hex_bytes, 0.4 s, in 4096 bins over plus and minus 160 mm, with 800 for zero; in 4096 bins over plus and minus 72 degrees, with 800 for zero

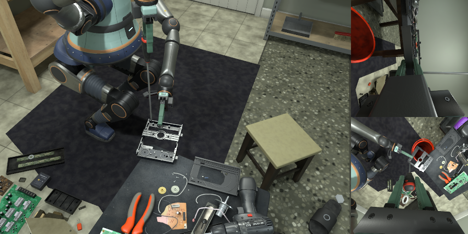R -64 481 759, 0 100 1, 29 1 -96, 30. L -27 851 762, -8 15 -98, -4 -99 -15, 20. Camera 865, 3 73 69, 100 -4 0

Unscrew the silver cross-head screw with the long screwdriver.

8287F0855800800800BF0800800800800800800FE8
